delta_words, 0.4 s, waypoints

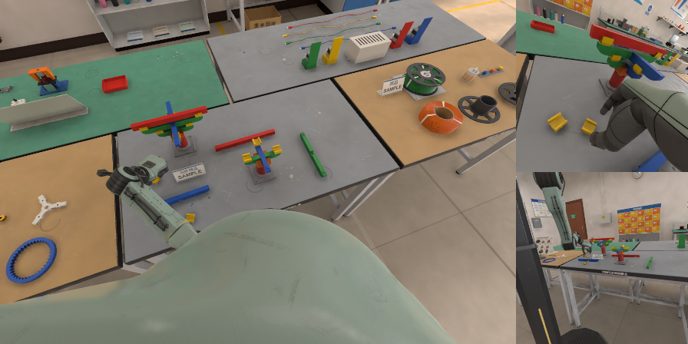R -428 808 451, -23 97 8, 33 0 94, 27, tips 19 24 149, 20 88 150, 8 52 90, -13 49 80. Base. Head 10 60. Camera 870, 0 87 50, 100 0 0

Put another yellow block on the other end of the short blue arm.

R left 9 down 25 away 3 tipaway 0 close 1t500501500i500499500m500501499r500500500 B500500500
